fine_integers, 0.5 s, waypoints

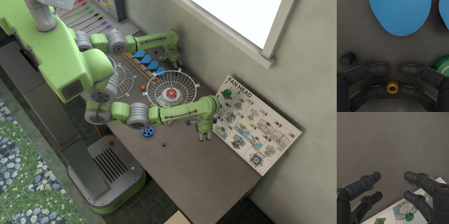R 398 -461 98, 0 1 -100, 56 83 1, 36, tips 19 -26 147, 18 26 146, -18 26 147, -18 -26 147. L 637 21 -2, 7 0 -100, 0 100 0, 13, tips 19 15 130, 18 -14 130, -18 -16 130, -18 16 130. Base. Camera -165 -854 1350, 35 40 -84, 75 -66 0
39784,-46068,9845,-9229,-30029,-101,3584,1884,-2620,14700,1842,2564,14627,-1842,2585,14671,-1842,-2595,14663,63697,2111,-152,-41,30721,50,1322,1866,1506,12998,1842,-1416,12964,-1842,-1610,13023,-1842,1595,13042,0,0,0

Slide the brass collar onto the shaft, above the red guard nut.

39807,-46072,9838,-9228,-30026,-82,3590,1880,-2602,14696,1842,2552,14631,-1842,2616,14694,-1842,-2537,14672,63722,2105,-174,-40,30721,54,839,1865,1370,12877,1842,-1030,12824,-1842,-1102,12782,-1842,982,12803,-6,-4,2
